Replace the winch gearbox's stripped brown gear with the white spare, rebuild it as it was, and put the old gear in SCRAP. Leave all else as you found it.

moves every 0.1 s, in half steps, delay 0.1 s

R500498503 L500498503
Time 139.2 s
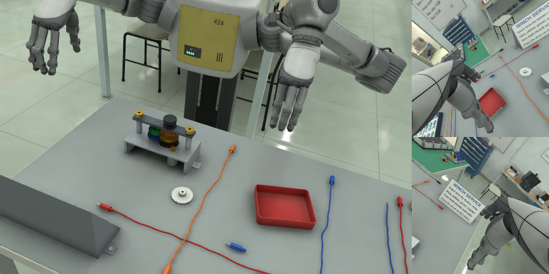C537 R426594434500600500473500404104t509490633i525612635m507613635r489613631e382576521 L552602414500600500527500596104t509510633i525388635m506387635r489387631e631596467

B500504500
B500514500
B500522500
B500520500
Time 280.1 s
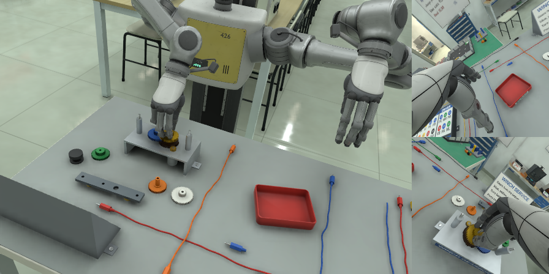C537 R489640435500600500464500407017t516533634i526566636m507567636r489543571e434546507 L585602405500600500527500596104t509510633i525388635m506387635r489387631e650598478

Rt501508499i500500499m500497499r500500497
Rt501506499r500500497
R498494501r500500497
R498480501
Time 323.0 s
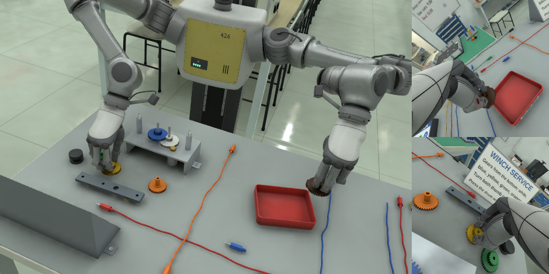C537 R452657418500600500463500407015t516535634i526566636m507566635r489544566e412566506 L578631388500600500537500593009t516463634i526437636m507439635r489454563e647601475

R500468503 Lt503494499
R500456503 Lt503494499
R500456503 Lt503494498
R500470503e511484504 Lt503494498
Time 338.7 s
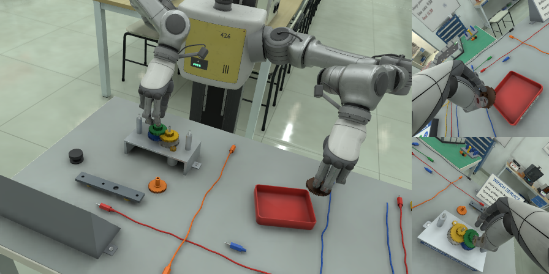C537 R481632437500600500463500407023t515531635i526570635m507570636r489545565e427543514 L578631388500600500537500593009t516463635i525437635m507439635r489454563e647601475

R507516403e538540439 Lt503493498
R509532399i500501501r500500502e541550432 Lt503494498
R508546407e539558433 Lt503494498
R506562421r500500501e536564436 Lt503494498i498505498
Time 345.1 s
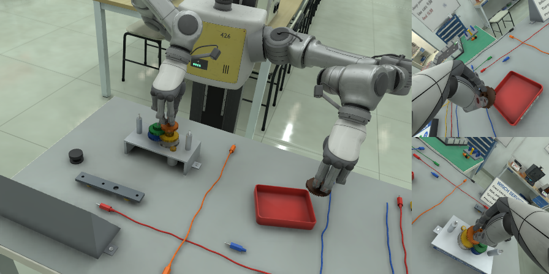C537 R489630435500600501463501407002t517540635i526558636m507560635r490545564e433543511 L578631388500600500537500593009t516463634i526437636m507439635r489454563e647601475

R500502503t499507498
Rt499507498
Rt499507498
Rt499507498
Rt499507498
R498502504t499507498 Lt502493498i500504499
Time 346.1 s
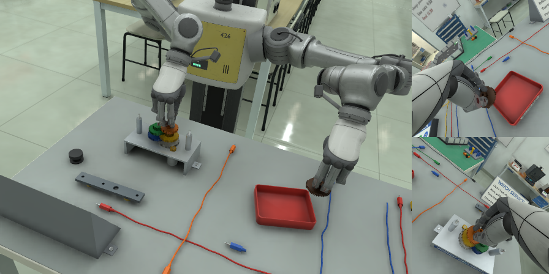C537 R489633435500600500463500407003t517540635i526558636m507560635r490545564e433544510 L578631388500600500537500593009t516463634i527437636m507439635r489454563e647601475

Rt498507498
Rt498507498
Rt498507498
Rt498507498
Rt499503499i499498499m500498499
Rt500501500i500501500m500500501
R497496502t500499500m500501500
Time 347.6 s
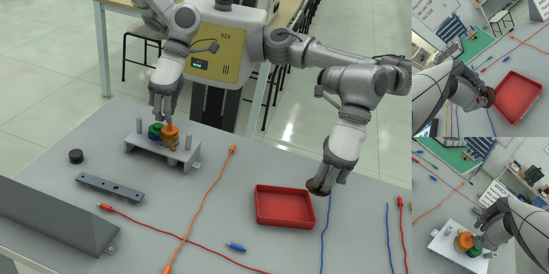C537 R486625433500600500463500407021t515531634i526568635m507569635r490544567e432542513 L578631388500600500537500593009t516463634i527437636m507439635r489454563e647601475

R428520429m500507500e474540474
R430528431499500498500e476544470
R432534434e481546469
R433540435e484550467
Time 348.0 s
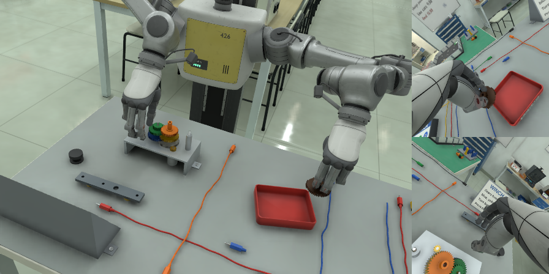C537 R473629418500600501464501407041t514522634i526579635m507579635r490543571e427549509 L578631388500600500537500593009t516463634i526437636m507439635r489454563e647601475

R435546437e487554464
R438554442497498500500e489556463
R446562448
R460562463
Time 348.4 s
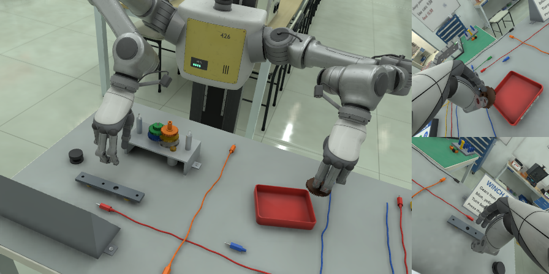C537 R459638404500600501465501406042t514522634i526579635m507579635r490543571e424559502 L578631388500600500537500593009t516463634i526437636m507439635r489454563e647601475

R478554479498500501500
R491534492
R497514500
hold
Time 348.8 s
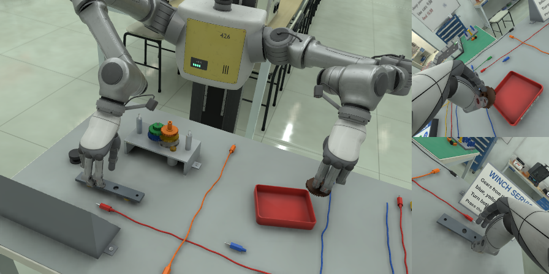C537 R454649398500600500465500406042t514522634i526579635m507579635r490543571e422567498 L578631388500600500537500593009t516463634i526437636m507439635r489454563e647601475

hold
hold
R500512503500498500500
R500526503
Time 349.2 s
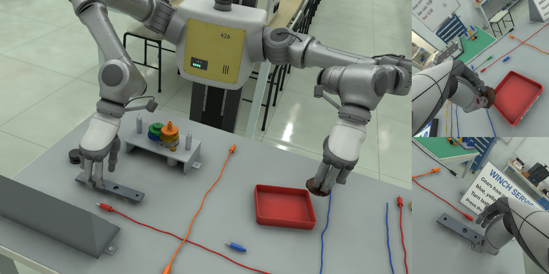C537 R454650398500600500465500406042t514522634i526579635m507579635r490543571e422567497 L578631388500600500537500593009t516463634i526437636m507439635r489454563e647601475

R500534503499498498500e500520487
R500532503499496498500e501518489
R498520504
hold
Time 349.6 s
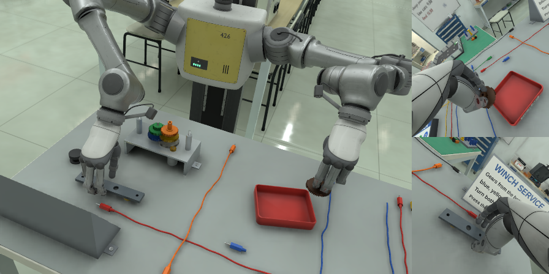C537 R454656398500600500467500406042t514522634i526579635m507579635r490543571e422570496 L578631388500600500537500593009t516463634i526437636m507439635r489454563e647601475

hold
R500498503
Rt501504500i500499500m500498500
Rt501507500i500496500m500495500
Rm500495500
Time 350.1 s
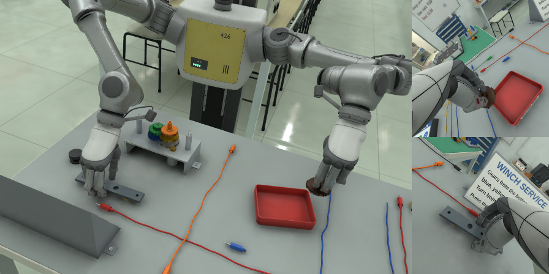C537 R454657398500600500468500405041t514522634i526579635m507579635r490543571e421571496 L578631388500600500537500593009t516463634i526437636m507439635r489454563e647601475

Rt501506500i500496500m500495500
Rt501505500i500496500m500495500
Rt501505500i500496500m500495500
Rt500499500i500496501m500499500
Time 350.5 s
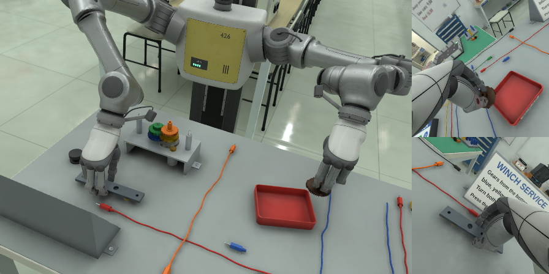C537 R454657398500600500468500405027t515530635i526574635m507573636r490543571e421571496 L578631388500600500537500593009t516463634i526437636m507439635r489454563e647601475

Ri500498500
Rt501508498i499498499m500496498
Rt502516496i499496498m500493497r500500497
Rt502521494i499494498m499491497
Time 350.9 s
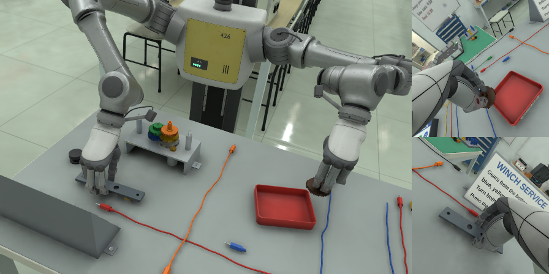C537 R454657398500600500468500405026t515529635i526571635m507571635r490543571e421571496 L578631388500600500537500593009t516463634i526437636m507439635r489454563e647601475

R500496503t502518495i499493498r500500497
R500492503t501517495m499491497r500500497
R500482503t501517495r500500497
R501466504500502500500t501517495r500500497
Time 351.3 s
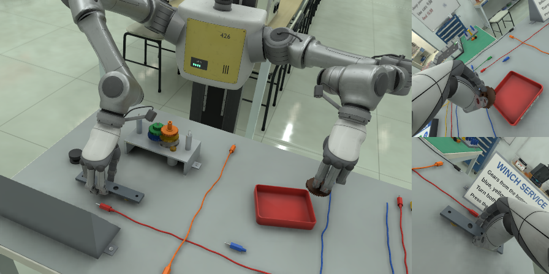C537 R454657398500600500468500405023t516532634i525572635m506571635r490543567e421571496 L578631388500600500537500593009t516463634i526437636m507439635r489454563e647601475

R508444517t501517495r500501497
R520428532t501517495r500501497
R535420551t501517495r500501497e508444532
R545426566500502500500t501517495e512440534
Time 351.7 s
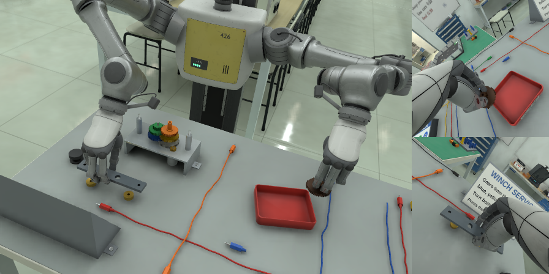C537 R456647401500600500467500406023t516532634i525572635m506571635r490544563e421565500 L578631388500600500537500593009t516463634i526437636m507439635r489454563e647601475

R554434577t501517495r499501498e511442537
R557442582t501517495
R559452584503502500500t500517495r500502499
R560458585503504500500t500517495
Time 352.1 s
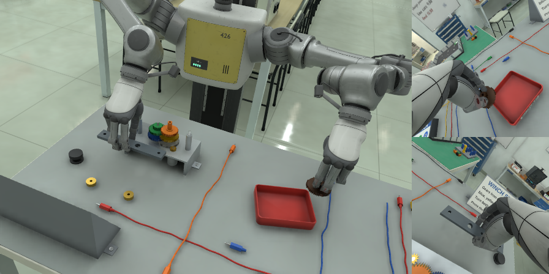C537 R465635414500600499466499406023t516532634i525572635m506571635r489545561e422552508 L578631388500600500537500593009t516463634i526437636m507439635r489454563e647601475

R564466587t500517495r500501500e525456529
R562476584t500517495e527460524
R544498562502502499500t500517495
R523516535t500517495
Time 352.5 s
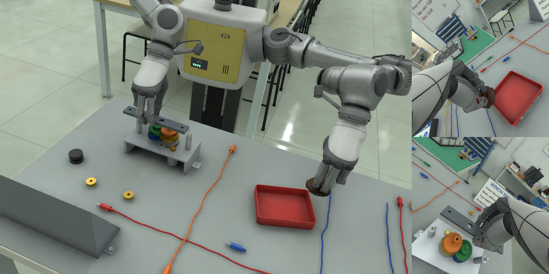C537 R478627431500600499464499407023t516532634i525572635m506571635r489547560e426543515 L578631388500600500537500593009t516463634i526437636m507439635r489454563e647601475

R508518517t500517495
Rt500517495
Rt500516495
Rt500516495
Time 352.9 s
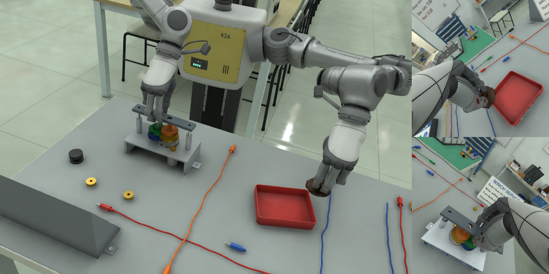C537 R482629438500600500464500407023t516532634i525572635m506571635r489547560e427542515 L578631388500600500537500593009t516463634i526437636m507439635r489454563e647601475

Rt499516495
R498500501500498500500t499516495
R500502503499496498500t499516495
R500504503499496498500t499516495
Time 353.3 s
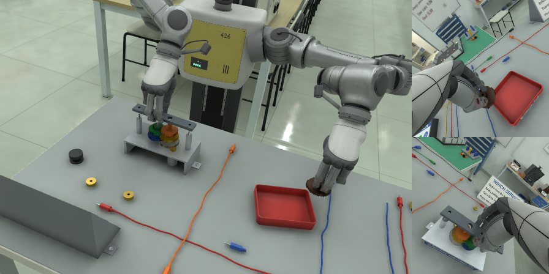C537 R483629438500600500464500407023t516532634i525572635m506571635r489547560e427543515 L578631388500600500537500593009t516463634i526437636m507439635r489454563e647601475

R500504503t499516495
R498504501t499516495
R500504503t499516495
R498504504t499516495
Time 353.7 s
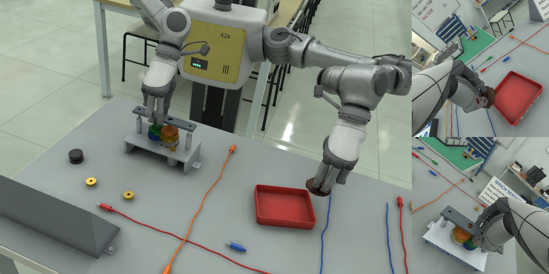C537 R483630438501600500466500406023t516532634i525572635m506571635r489547560e426543515 L578631388500600500537500593009t516463634i526437636m507439635r489454563e647601475

R498504504t499516495
Rt499516495
Rt498516495
R498498501t498516495
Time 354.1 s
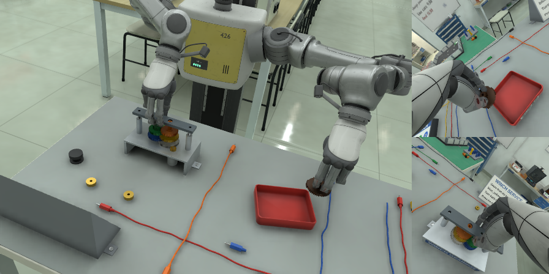C537 R483631438501600500466500406023t516532634i525572635m506571635r489547560e426544514 L578631388500600500537500593009t516463634i526437636m507439635r489454563e647601475

Rt498516495
Rt498516495
Rt498516495
Rt498516495
R500500503t498516495
R500502503t498516495
R498504504t498516495
R497504502t498516495
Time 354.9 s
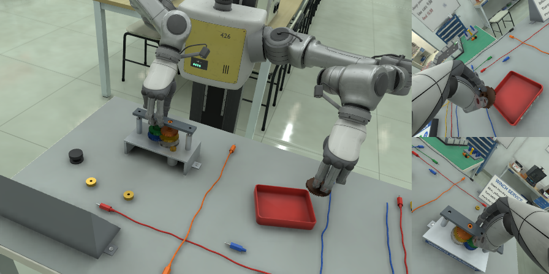C537 R483632438501600500466500406023t516532634i525572635m506571635r489547560e426544514 L578631388500600500537500593009t516463634i526437636m507439635r489454563e647601475

R498504501t497516495
R500502503t497516495
Rt497516495
Rt497516495
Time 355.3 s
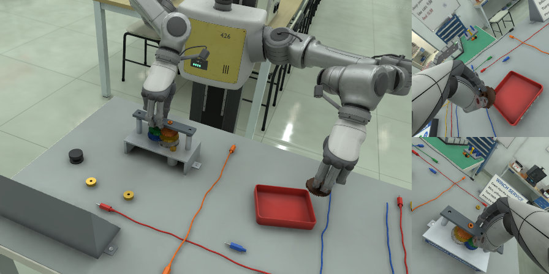C537 R483633438501600500466500406023t516532634i525572635m506571635r489547560e426545513 L578631388500600500537500593009t516463634i526437636m507439635r489454563e647601475

Rt497516495
Rt497516495
R498500501t497516495
R498502501t497516495
R498506501t497516495
R498506504t497516495
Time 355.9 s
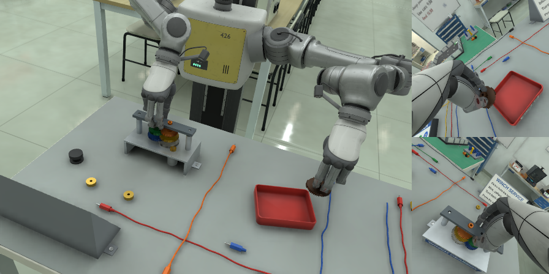C537 R483634437501600500466500406023t516532634i525572635m506571635r489547560e426545513 L578631388500600500537500593009t516463634i526437636m507439635r489454563e647601475

R498506504t496516495
R500506503t496516495
R500506503t496516495
Rt496516495
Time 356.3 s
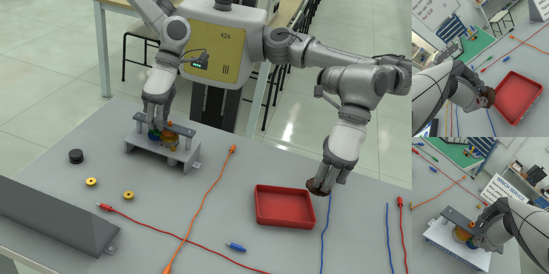C537 R483635438501600500466500406023t516532634i525572635m506571635r489547560e426546512 L578631388500600500537500593009t516463634i526437636m507439635r489454563e647601475

Rt496516495
Rt496516495
Rt496516495
Rt498508498i500496499m500495498
R498498501501500502500t500501500i500499500m500499500
R498496501t500499500i500501500m500501500
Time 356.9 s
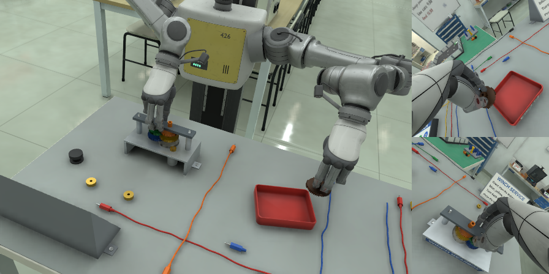C537 R483636438501600500466500406023t515532634i525572635m506571635r489547560e426546512 L578631388500600500537500593009t516463634i526437636m507439635r489454563e647601475

hold
R500488503t500500499i500501500m500501500
R498474504t500499500i500502500m500501500e507486509
R498458501t499495500i500505500m500505500
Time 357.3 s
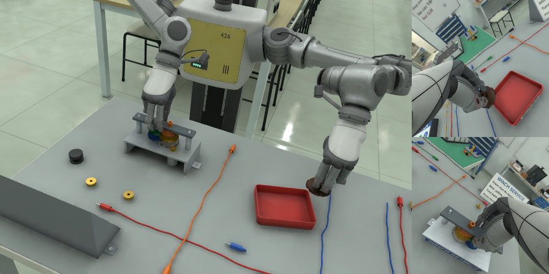C537 R483635438500600500466500406027t515530634i526573635m506573636r489547560e426546512 L578631388500600500537500593009t516463634i526437636m507439635r489454563e647601475

R497448500r500498505
R491456479i500502500m500503500r500497507
R479476445r500497507
R472502420500502500500t500499500r500499506e513528462
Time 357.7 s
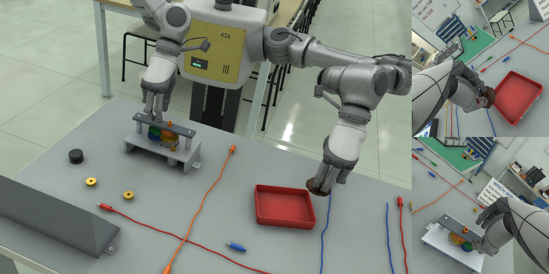C537 R482626436500600500466500406036t514525634i526578635m506577636r489544565e427542516 L578631388500600500537500593009t516463634i526437636m507439635r489454563e647601475

R468520408e516536452
R468530411e515544448
R467536414r500500501
R470544417497502500500
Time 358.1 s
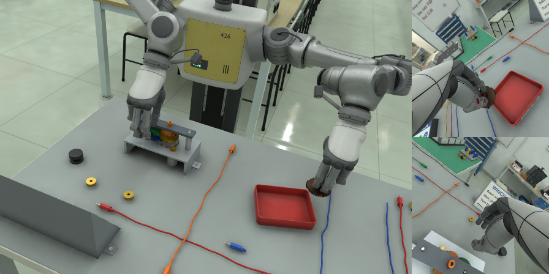C537 R477628420500600501465501406036t514525634i526577635m506577636r489543570e429548507 L578631388500600500537500593009t516463634i526437636m507439635r489454563e647601475

R471552418
R473562424e521564445
R476570435
R483566452
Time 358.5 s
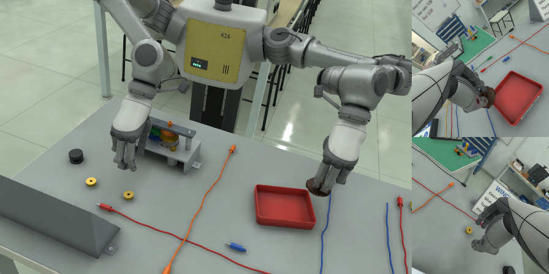C537 R471640400501600501464501407037t514524634i526577635m506577636r489543571e432560497 L578631388500600500537500593009t516463634i526437636m507439635r489454563e647601475

R489554476497502502500
R494534492
R500514500
R498502501499500498500
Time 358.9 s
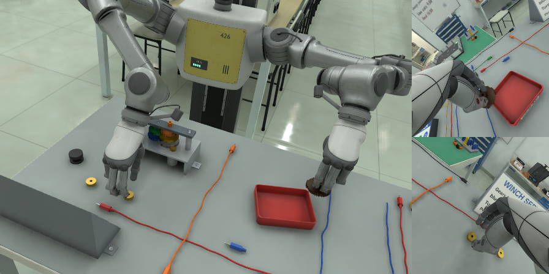C537 R468651393499600500463500407037t514524634i526577635m506577636r489543571e434569491 L578631388500600500537500593009t516463634i526437636m507439635r489454563e647601475

hold
hold
R498514504t500503500i500497500m500497500
R499528506i500499500m500498499
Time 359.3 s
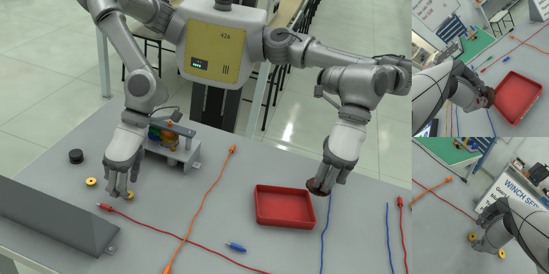C537 R468651393500600500463500407037t514524634i526577635m506577636r489543571e434570491 L578631388500600500537500593009t516463634i526437636m507439635r489454563e647601475

R499536506t501509498i500497499m500495498r500500498e504520489
R498532504t500501500i500499500m500499500r500500501
R498520504t500504499i500498500m500498500r501500500
R500506503t499497501i500501501m500501501r500500501
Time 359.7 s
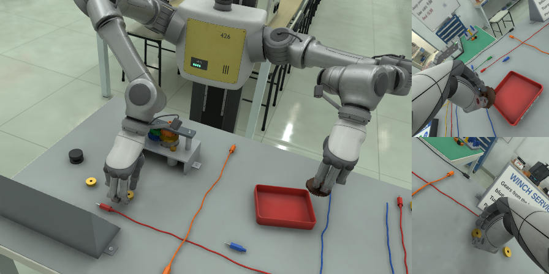C537 R468658394500600500463500407027t515531633i526574635m506573634r489543570e434572489 L578631388500600500537500593009t516463634i526437636m507439635r489454563e647601475

Ri500500501
hold
Rt500501500i500498500m500499500
Rt501505500i500495500m500495500
Ri500493499
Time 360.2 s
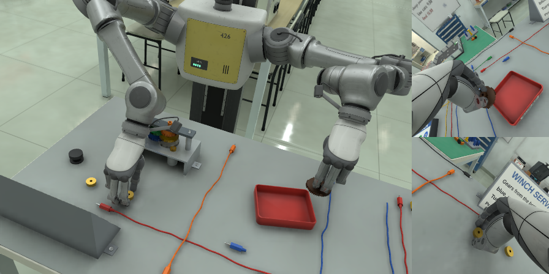C537 R468659394500600500463500407028t515529634i526573636m506573635r489543571e434573489 L578631388500600500537500593009t516463634i526437636m507439635r489454563e647601475

Rt501504500i500494500m500495500
Rt501503500i500494500m500495500
Rt500499500i500495500m500495500
Rt500501500i500499500m500499500
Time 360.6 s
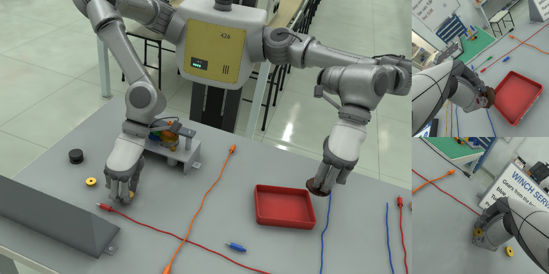C537 R468659394500600500463500407019t516532634i526567636m506568636r489543571e434573489 L578631388500600500537500593009t516463634i526437636m507439635r489454563e647601475

Rt501507498i499499499m500499499r500500499
Rt501513497i499497499m500498498r500500497
Rt501513496i499495498m500496497
Rt501511497m500495498r500500497
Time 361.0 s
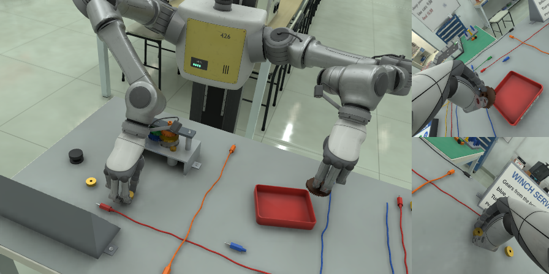C537 R468659394500600500463500407018t516533634i525566636m506568635r489543570e434573489 L578631388500600500537500593009t516463634i526437636m507439635r489454563e647601475

Rt501510497i499493498m500494498r500500497
R500494503t501510497r500500497
R500482503500498500500t501510497r500501497
R501466504500494500500t501511497i499494498r500501497
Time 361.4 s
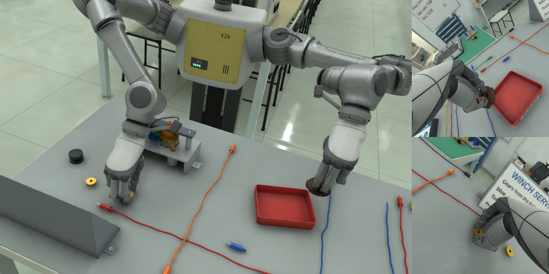C537 R468659394500600500463500407016t516534634i526566636m507567635r489543565e434573489 L578631388500600500537500593009t516463634i526437636m507439635r489454563e647601475

R508448514500484500500t501511497r500501497
R516436523500474500500t501511497r500501497e486464524
R529432536500466500500t501511497e484460528
R536438543500464500500t501511497r500501498e481464531
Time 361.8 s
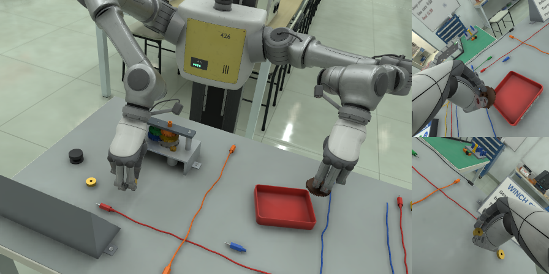C537 R471648396500600500476500403016t516534634i526565635m507567635r489545562e431567493 L578631388500600500537500593009t516463634i526437636m507439635r489454563e647601475

R541446549500462500500t501511497r500502499e482470529
R545452551500462500500t501511497e483474526
R547458552502462499500t501511497e484478525
R548460554502462499500t501511497e486480521
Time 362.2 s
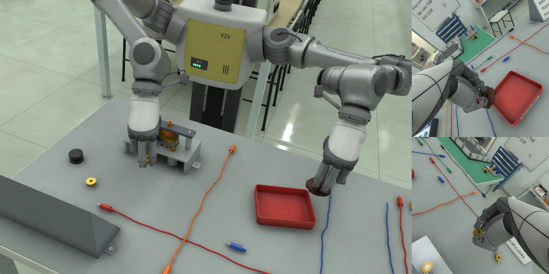C537 R479638405499600499500499400016t516534634i526565635m507567635r489547560e427560500 L578631388500600500537500593009t516463634i526437636m507439635r489454563e647601475

R549466555502462499500t500511497e488484520
R548468554502462499500t500511497e488486517
R547474552502462499500t500511497e490492513
R545476551502462499500t500511497e490494510
